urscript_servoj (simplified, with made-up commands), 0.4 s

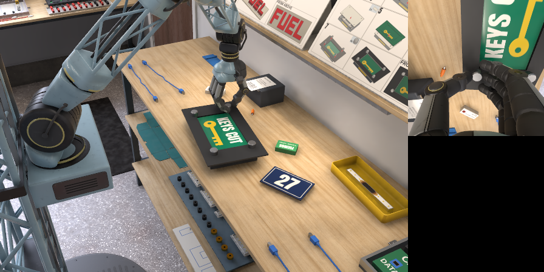R joints 18 41 48 108 -39 49 -124, 659 193 82, 0 1 -100, -100 10 0, 20, tips 0 -19 174, 30 15 176, 0 24 179, -30 17 176. Torso joints 487. Camera 98 -1019 869, 29 77 -57, 93 -37 -2
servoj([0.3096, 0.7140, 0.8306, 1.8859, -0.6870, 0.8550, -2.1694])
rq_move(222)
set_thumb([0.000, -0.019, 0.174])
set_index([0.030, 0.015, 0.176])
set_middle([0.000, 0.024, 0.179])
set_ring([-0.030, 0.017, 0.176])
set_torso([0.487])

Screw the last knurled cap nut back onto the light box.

servoj([0.1835, 0.6375, 0.6443, 1.8924, -0.5246, 0.7818, -1.5212])
rq_move(247)
set_thumb([0.000, -0.012, 0.172])
set_index([0.030, 0.013, 0.176])
set_middle([0.000, 0.013, 0.176])
set_ring([-0.030, 0.015, 0.175])
